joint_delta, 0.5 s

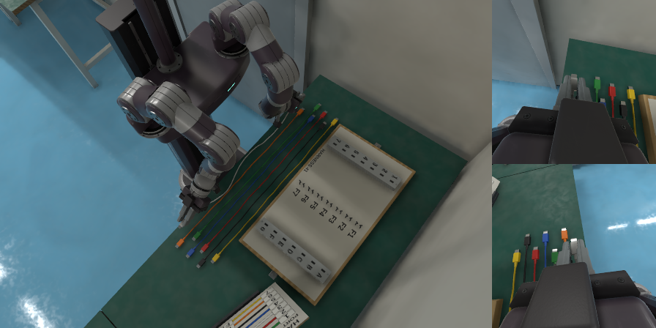R joints -6 59 44 103 77 -54 32, 255 -345 60, 0 -79 -61, -100 -1 1, 15. L joints -16 56 49 98 87 -50 29, 258 311 60, 1 80 -60, 100 -2 -1, 15. Torso joints 821. Base. Camera 763 -401 1305, -35 26 -90, 75 65 -10

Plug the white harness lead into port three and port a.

R436283367682693528291485 L492285372687640489295485 B500500500
